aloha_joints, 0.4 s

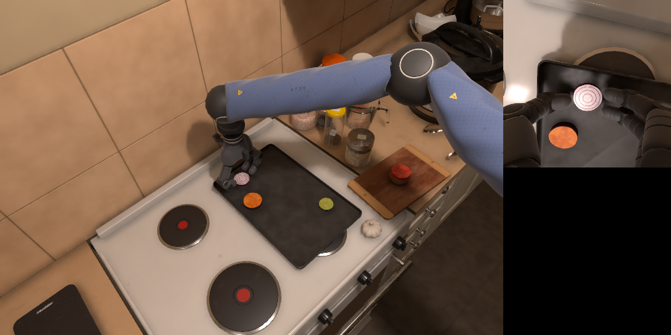R joints 107 14 -127 62 -69 29 -137, 991 -158 931, 0 -1 -100, 8 -100 1, 49, tips 0 -36 160, 15 35 161, -15 35 161. Torso joints 651. Base. Camera 371 253 1836, 52 -39 -76, -68 -73 -10
[1.873, 0.248, -2.215, 1.083, -1.198, 0.510, -2.386, 0.32, 0.000, -0.036, 0.160, 0.015, 0.035, 0.161, -0.015, 0.035, 0.161, 0.651, 0.000, 0.000, 0.000]

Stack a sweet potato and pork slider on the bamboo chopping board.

[1.865, 0.248, -2.215, 1.081, -1.191, 0.504, -2.384, 0.32, 0.000, -0.036, 0.160, 0.015, 0.035, 0.161, -0.015, 0.035, 0.160, 0.651, 0.000, 0.000, 0.000]
